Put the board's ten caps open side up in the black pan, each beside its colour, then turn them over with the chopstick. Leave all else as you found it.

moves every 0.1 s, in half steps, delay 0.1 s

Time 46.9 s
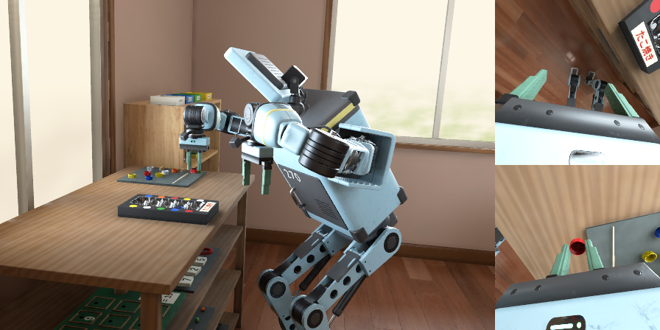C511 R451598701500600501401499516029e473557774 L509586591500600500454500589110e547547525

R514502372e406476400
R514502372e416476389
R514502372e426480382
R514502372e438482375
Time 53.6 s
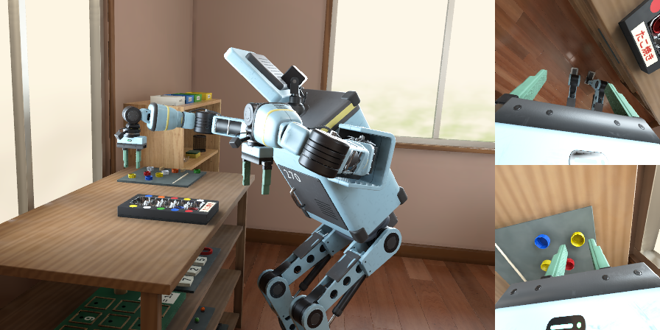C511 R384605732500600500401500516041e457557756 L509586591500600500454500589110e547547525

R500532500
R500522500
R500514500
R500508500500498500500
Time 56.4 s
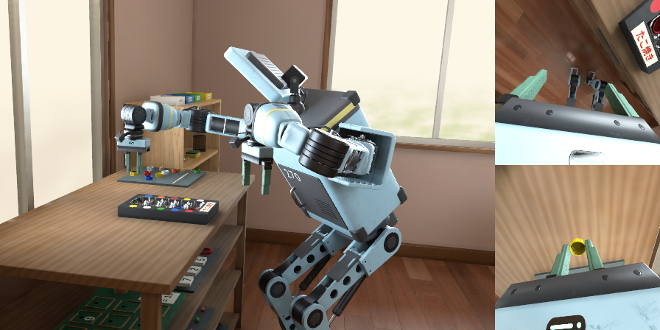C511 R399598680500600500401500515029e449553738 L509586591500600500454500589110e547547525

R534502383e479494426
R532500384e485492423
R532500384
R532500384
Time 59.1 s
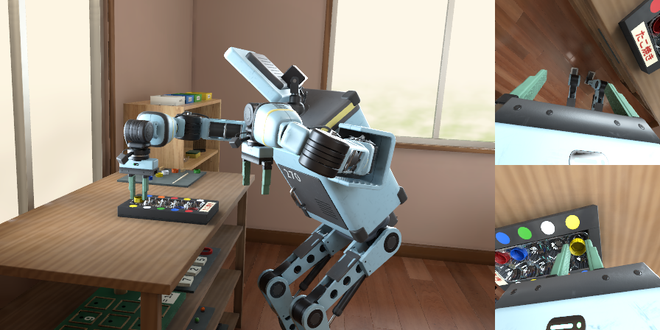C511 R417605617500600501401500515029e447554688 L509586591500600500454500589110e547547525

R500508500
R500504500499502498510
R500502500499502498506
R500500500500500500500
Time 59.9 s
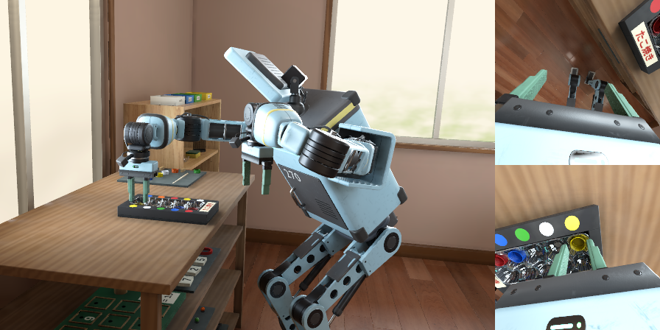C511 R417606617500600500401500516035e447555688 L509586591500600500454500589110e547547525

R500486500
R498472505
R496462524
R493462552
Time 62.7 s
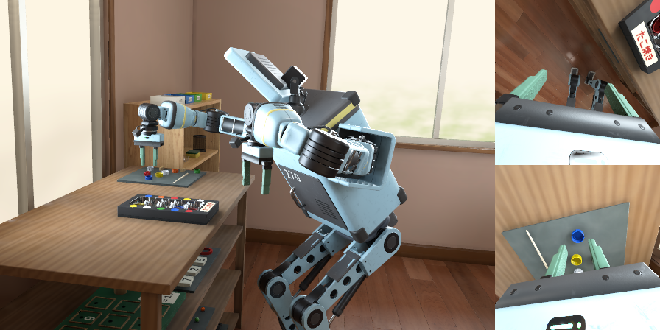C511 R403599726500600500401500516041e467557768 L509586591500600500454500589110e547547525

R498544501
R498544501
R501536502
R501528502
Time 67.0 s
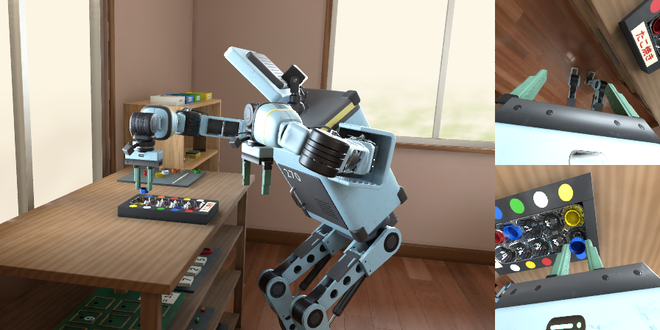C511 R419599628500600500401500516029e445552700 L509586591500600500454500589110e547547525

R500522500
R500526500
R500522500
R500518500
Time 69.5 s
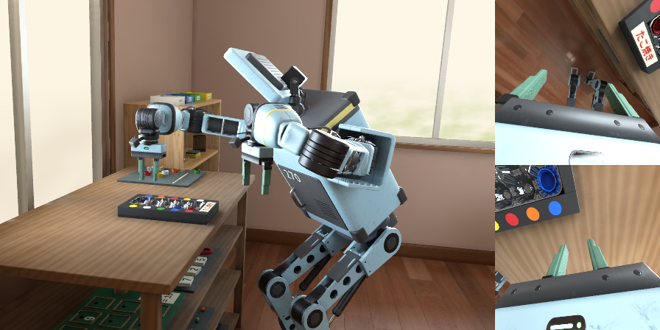C511 R416598664500600500401500516038e447552733 L509586591500600500454500589110e547547525

R490500621
R490504621
R489500620
R492500621
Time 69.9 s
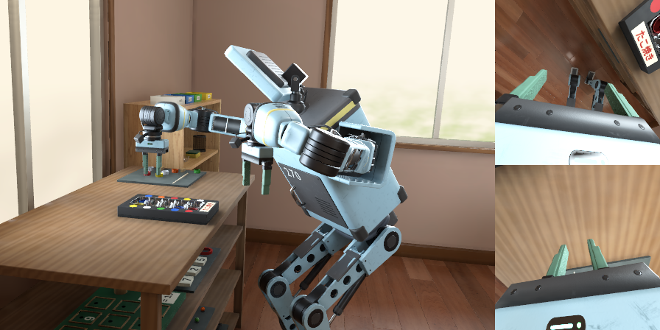C511 R414598690500600500401500516038e456554754 L509586591500600500454500589110e548547525

R492500621
R490502621500500500503
R489502620
R489500620
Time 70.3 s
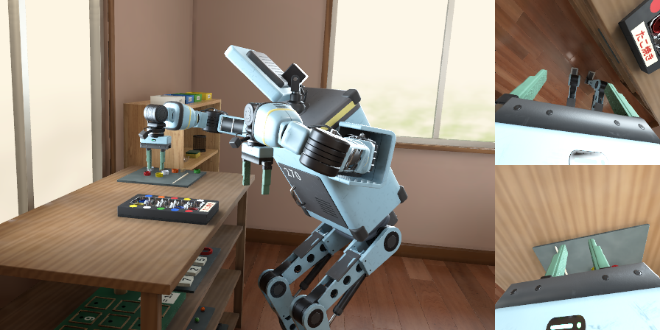C511 R412598717500600499401500516041e468556769 L509586591500600500454500589110e548547525

R489500620
R490500608502500499500
R494500582
R496500553
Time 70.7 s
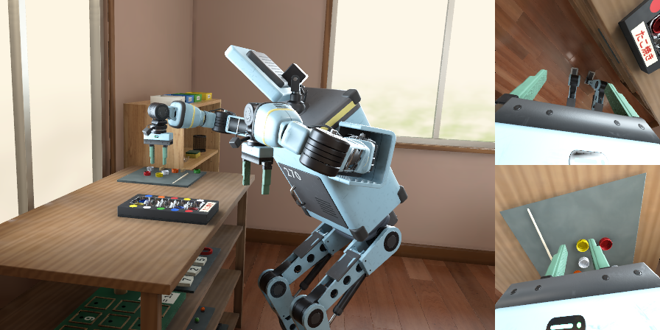C511 R411598740500600499401500516041e477557776 L509586591500600500454500589110e548547525

R496500526
hold
R500500500
hold
hold
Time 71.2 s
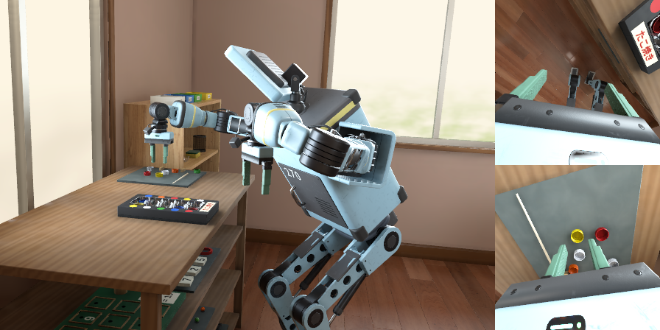C511 R410598743500600500401500516041e478557777 L509586591500600500454500589110e548546525

hold
hold
R501502497
hold
R500500500
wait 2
R500520500
R500540500
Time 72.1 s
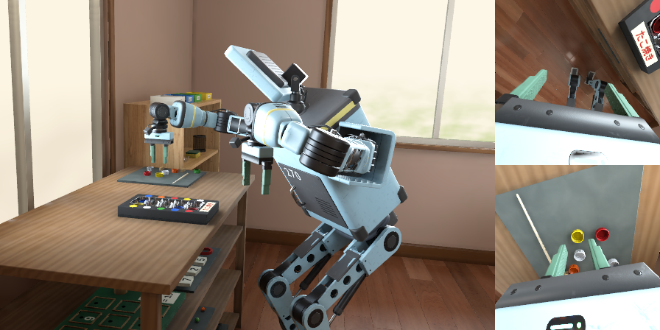C511 R410599743500600500401500516041e478558777 L509586591500600500454500589110e548546525

R500546500
R502542499
R502532499
R500522500
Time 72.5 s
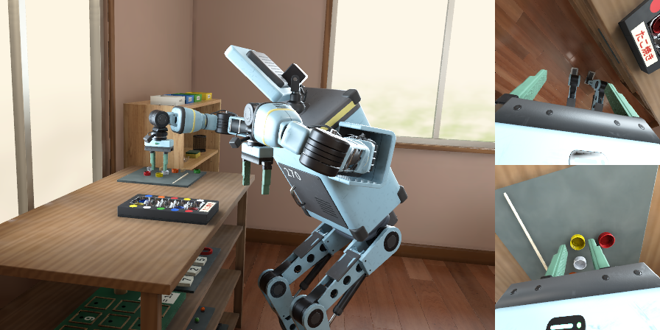C511 R410608743500600500401500516041e478559778 L509586591500600500454500589110e548547525

R498512501
R500508500
hold
hold
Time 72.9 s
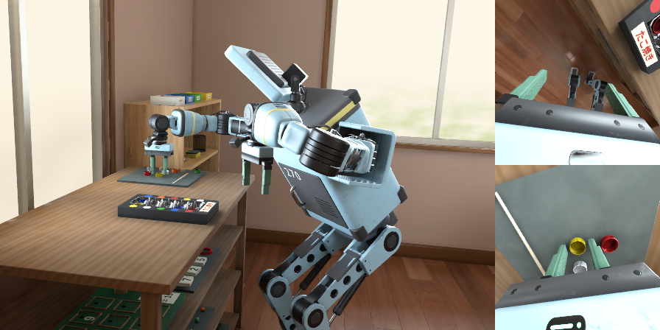C511 R410611743500600500401500516041e479559778 L509586591500600500454500589110e548546525

R500500500500500500484
hold
hold
hold
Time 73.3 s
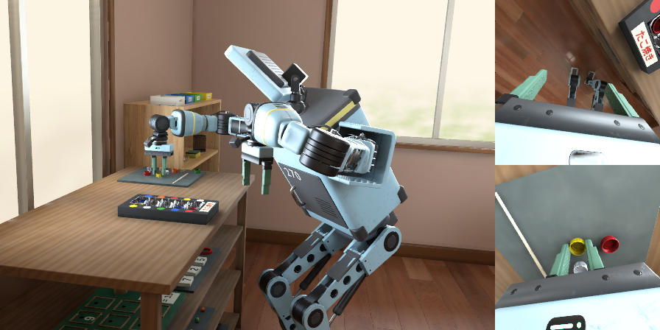C511 R410611743500600500401500516029e479559778 L509586591500600500454500589110e548546525

hold
R500500500500500500494
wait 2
R500486500
R500470500
R500452496
R504442485
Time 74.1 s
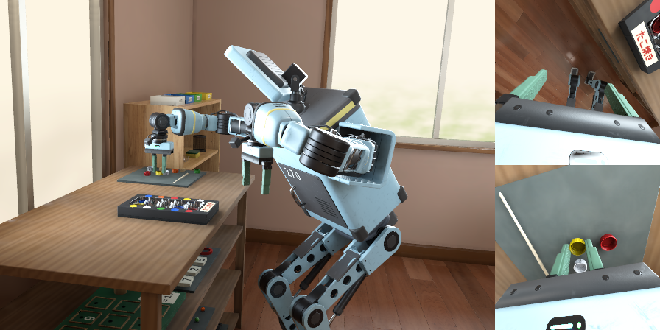C511 R410607743500600500401500516029e478558778 L509586591500600500454500589110e548546525

R515452456
R527470426
R535486400
R540498387
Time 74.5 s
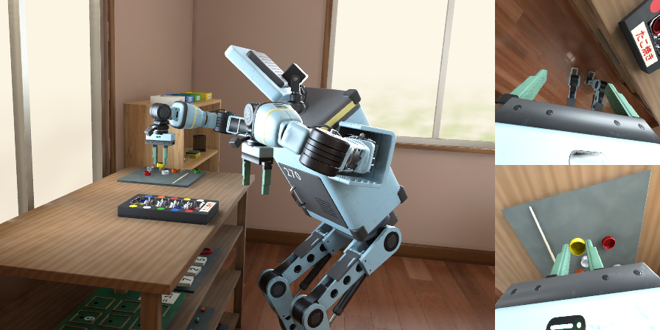C511 R414597731500600500401500516029e474558775 L509586591500600500454500589110e548546525

R543502379e460494466
R543504379e457492458
R542502381498500501500e452494447
R544502381e452496443
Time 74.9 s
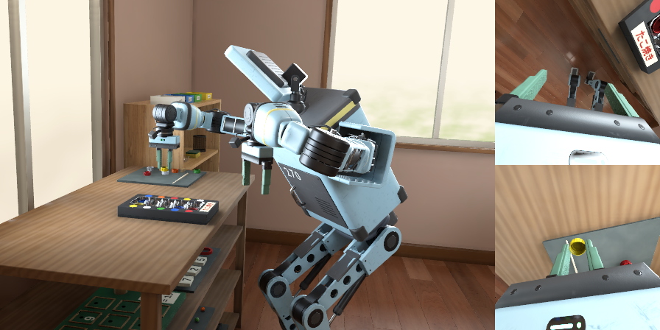C511 R423598705500600501401500516029e465557765 L509586591500600500454500589110e548547525

R544500381
R542502381
R542504381
R542502381e454496409
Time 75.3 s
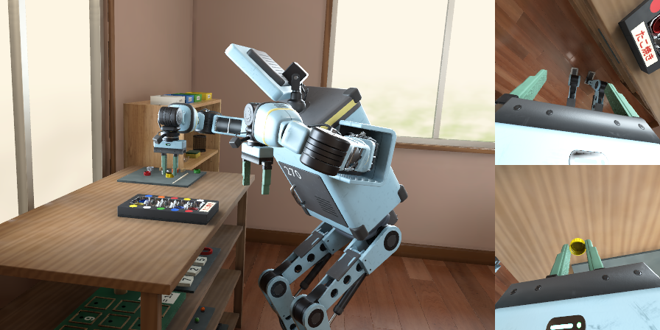C511 R433598678500600501401500516029e453557748 L509586591500600500454500589110e548546525

R542502381e459488402
R542500381
R542500381
R540502382
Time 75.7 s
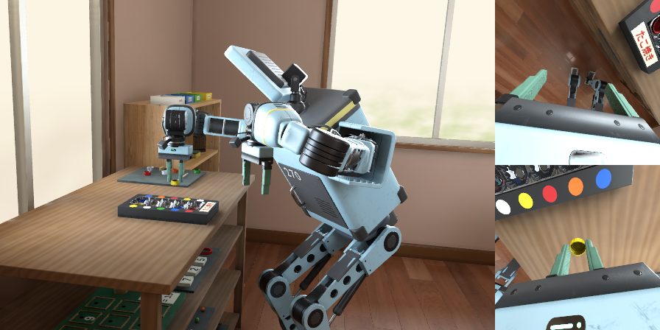C511 R442598652500600501401500516029e445555725 L509586591500600500454500589110e548546525

R540502382e491492385
R537502390
R530500418
R520502447
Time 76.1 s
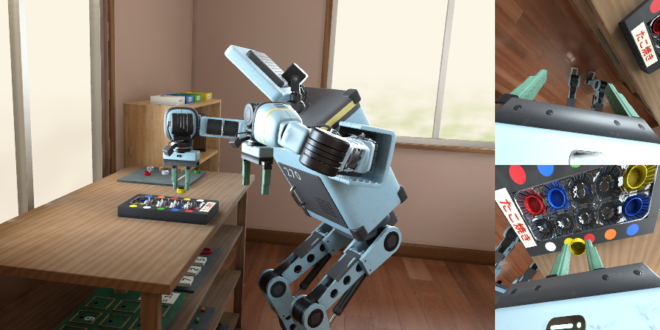C511 R450599628500600501401500516029e445554702 L509586591500600500454500589110e548546525

R508500474
hold
hold
hold
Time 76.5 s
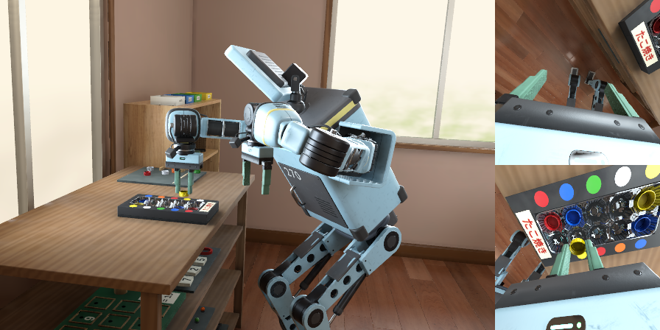C511 R452599623500600500401500516029e445554698 L509586591500600500454500589110e548546525

hold
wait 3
R498514501
R498528501
R498534501
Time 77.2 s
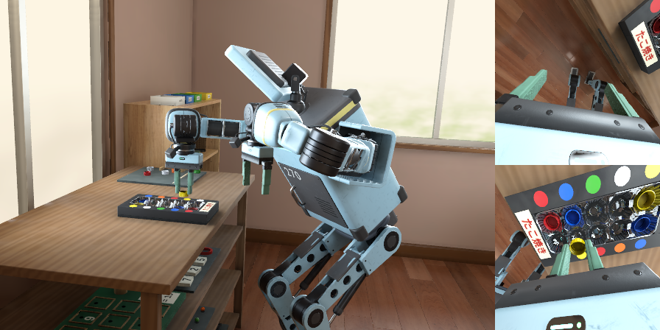C511 R452601623500600500401500516029e445556699 L509586591500600500454500589110e548546525

R499530498
R500524500
R500516500
R500510500
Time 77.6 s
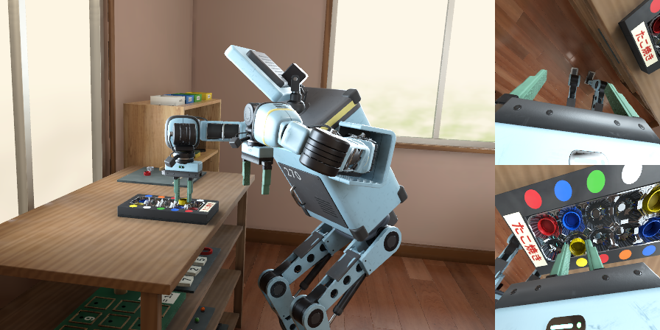C511 R452607623500600500401500516029e445559699 L509586591500600500454500589110e548546525

R500504500500500500510
R500502500500500500506
hold
hold
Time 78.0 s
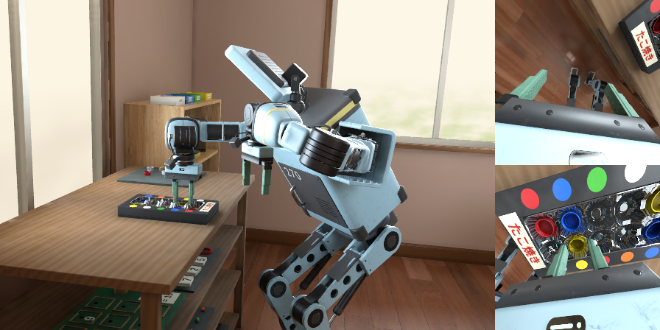C511 R451608623500600500401500516035e445559699 L509586591500600500454500589110e548546525

hold
hold
R500486500
R499470503e500478500
R493456514
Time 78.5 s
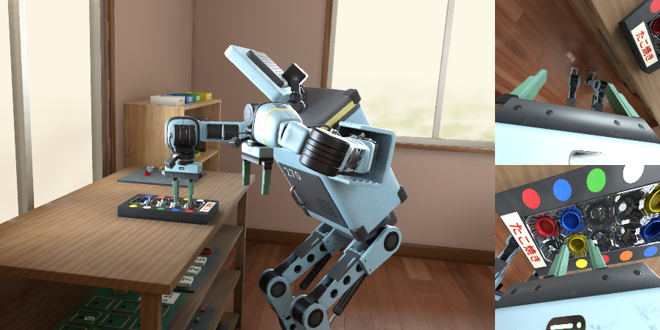C511 R451605623500600500401500516035e445557699 L509586591500600500454500589110e548546525

R485454534
R469468567
R457486597
R450496611e504498615
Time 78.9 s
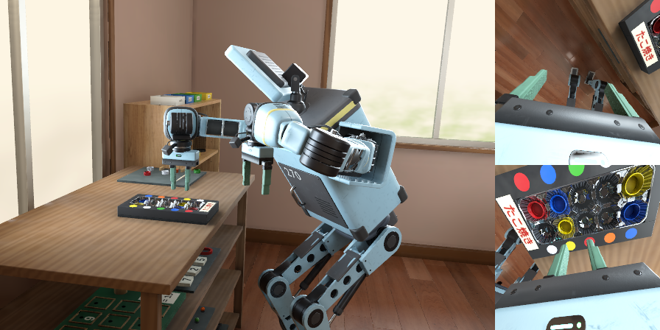C511 R445598637500600500401500516035e444555713 L509586591500600500454500589110e548546525

R448500616500500500503
R447500619
R447502619
R446502617
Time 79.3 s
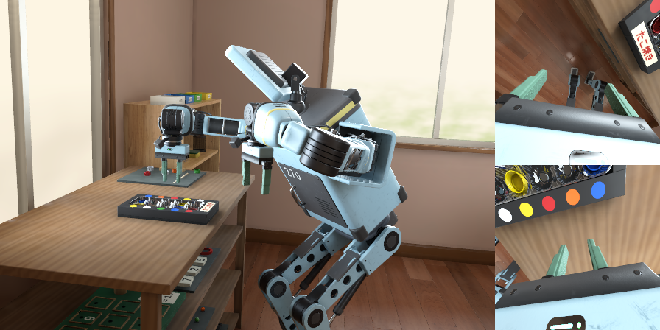C511 R434598663500600499401500516038e449556737 L509586591500600500454500589110e548546525

R446500617e537504591
R446500617e540500583
R446500617e542502573
R446500617e543500564
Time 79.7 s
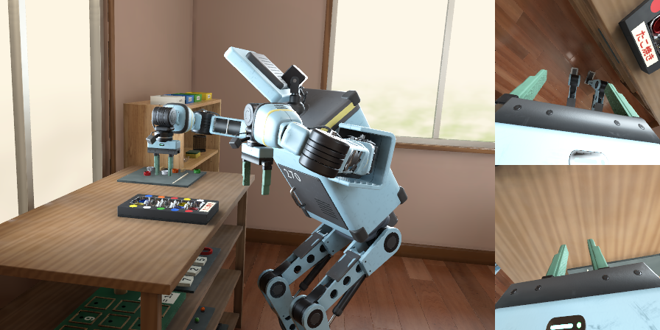C511 R422598688500600499401500516038e458557756 L509586591500600500454500589110e548547525

R445502620e541500556
R446504617e537502547
R445500615502500499503
R446500617
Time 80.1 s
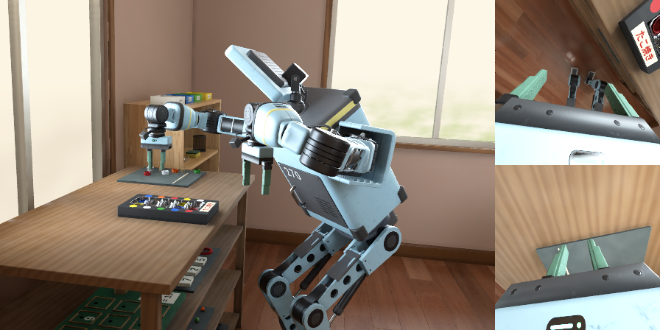C511 R411598715500600499401501516039e466557767 L509586591500600500454500589110e548546525

R446500617
R448500616
R451502609
R462502584
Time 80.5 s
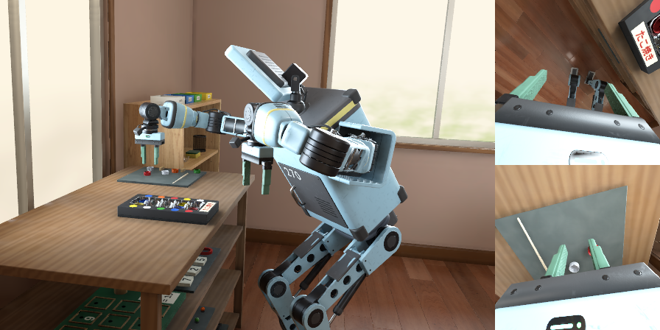C511 R400598740501600499401501516041e469558770 L509586591500600500454500589110e548546525

R474500554
R486498526
hold
hold
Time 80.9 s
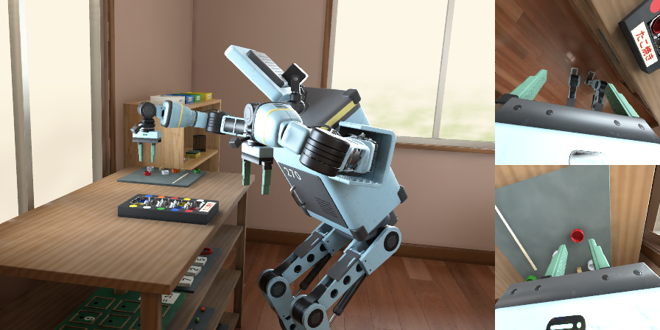C511 R396598748501600499401501516041e469558770 L509586591500600500454500589110e548546525

R499500498501500502500
hold
R502504499
R501520497
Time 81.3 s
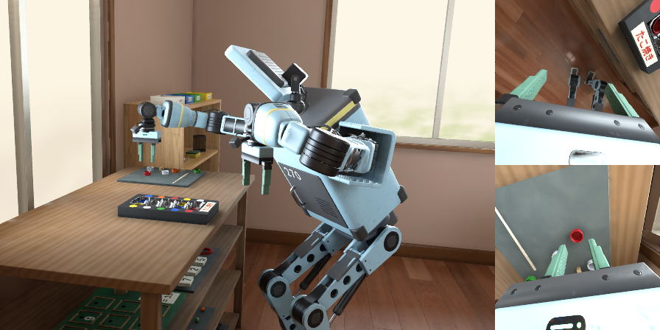C511 R396599748500600500401500516041e469558770 L509586591500600500454500589110e548546525

R501538497
R502546499
R502542499
R500532500
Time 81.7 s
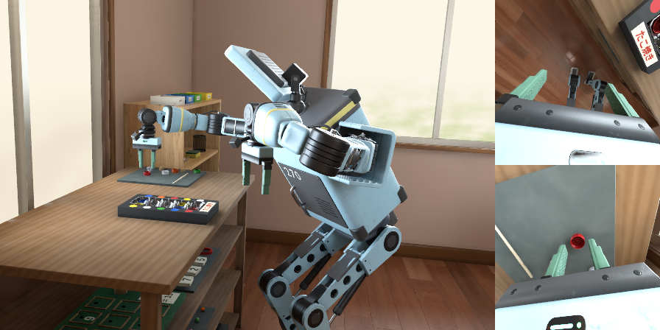C511 R397607747500600500401500516041e470560771 L509586591500600500454500589110e548546525

R500522500
R500514500
R500508500
hold
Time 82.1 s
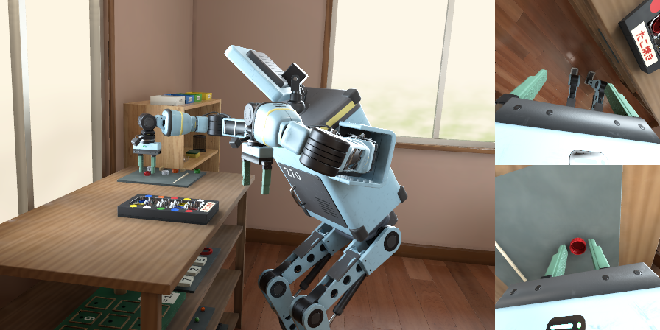C511 R397611747500600500401500516041e470560771 L509586591500600500454500589110e548546525

hold
R500500500500500500484
hold
hold
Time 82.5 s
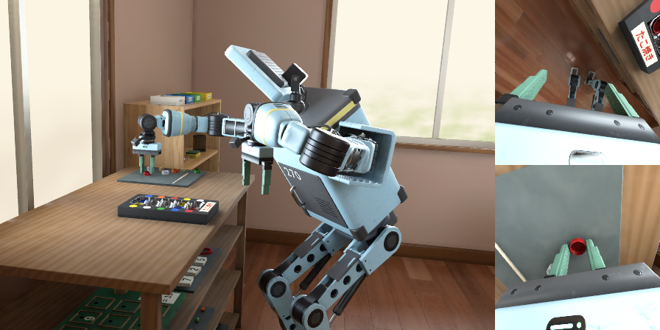C511 R397611747500600500401500516029e470560771 L509586591500600500454500589110e548546525

hold
hold
R500500500500500500494
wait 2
R500486500
R499470498e497486499
R501450493
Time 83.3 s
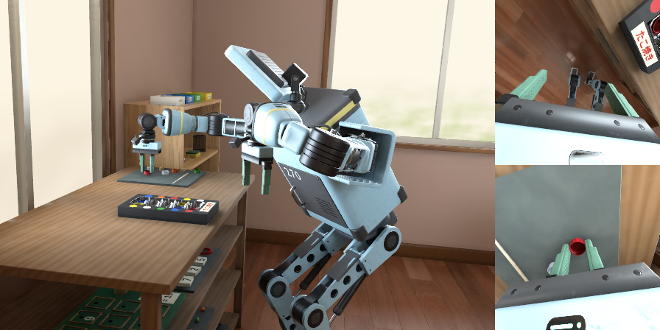C511 R397608747500600500401500516029e470559771 L509586591500600500454500589110e548546525

R505440482
R518452452
R528472423
R537488399
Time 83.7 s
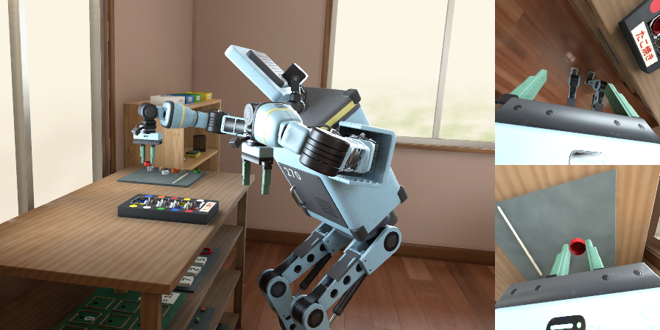C511 R400598737499600500401499516029e469557770 L509586591500600500454500589110e548546525

R543498383
R547502377e475494474
R545504378
R545502378
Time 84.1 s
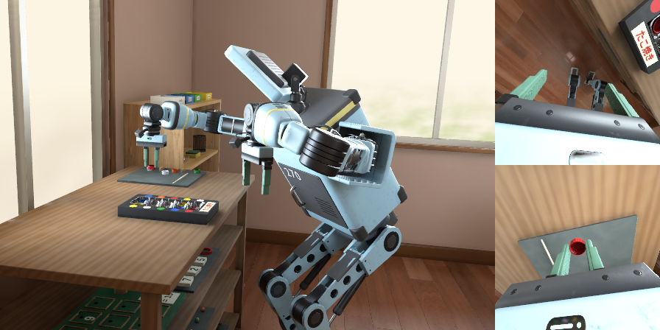C511 R409598711500600501401499516029e464557764 L509586591500600500454500589110e548547525

R545502378
R545502378
R544502381e458498433
R544502381e459492426
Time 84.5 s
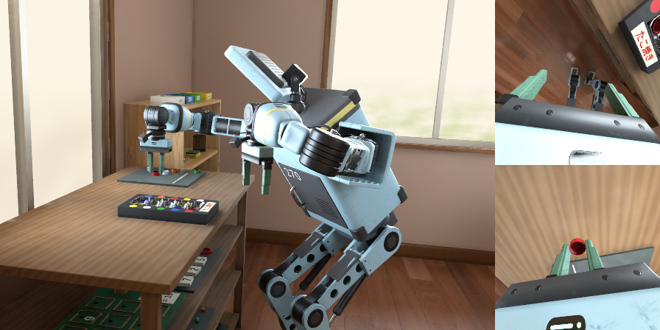C511 R419598684500600501401500516029e455557751 L509586591500600500454500589110e547547525

R543500379e462494418
R545500378e466496412
R546504380e470500406
R544504381e475498399
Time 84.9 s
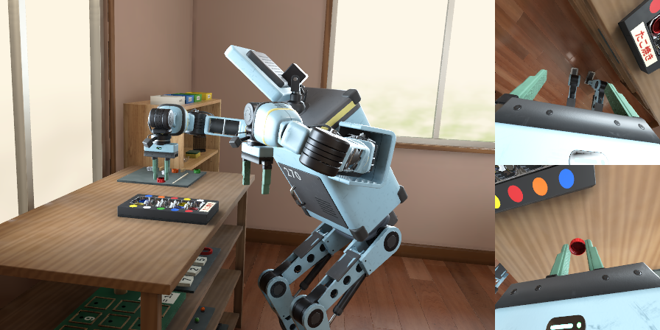C511 R429599658500600501401500516029e447556731 L509586591500600500454500589110e548547525

R543500379e483494396
R542500381498500501500e490496392
R539502389e497500398
R530502413e503498420
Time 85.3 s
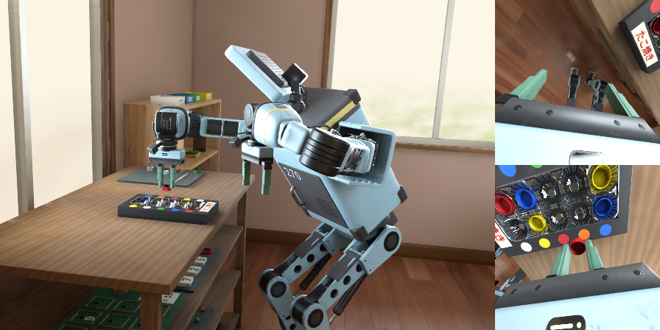C511 R438599632500600501401500516029e444555708 L509586591500600500454500589110e548547525

R521502444
R510500473
hold
hold
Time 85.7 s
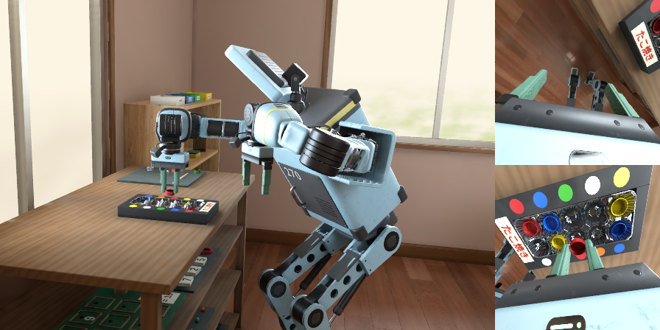C511 R440599624500600500401500516029e445555700 L509586591500600500454500589110e548546525

hold
R501514502
R501528502
R501532502 L500500500
R500528500
